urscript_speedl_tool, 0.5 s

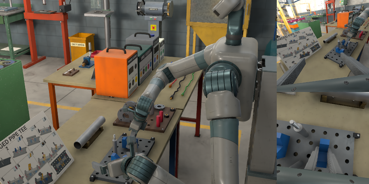R -56 957 1584, -30 95 10, 31 0 95, 28. L -106 725 1090, -42 41 81, 89 0 46, 128. Base. Camera 986, 0 38 92, 100 1 0

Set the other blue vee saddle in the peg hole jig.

speedl(in_tool([-0.005, 0.001, 0.014, 0.00, 0.00, 0.00]), a=5) # right
rq_move(255) # right
speedl(in_tool([0.000, 0.000, 0.000, 0.00, 0.00, 0.00]), a=5) # left
rq_move(0) # left
set_base([0.000, 0.000, 0.000])
